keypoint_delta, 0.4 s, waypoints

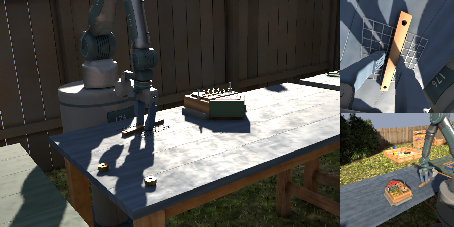R -131 415 1325, -11 99 11, -73 -16 67, 31. Base. Camera 1191, -1 28 96, 100 5 0

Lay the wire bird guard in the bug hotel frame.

R500501499478495521523505480 B500500500
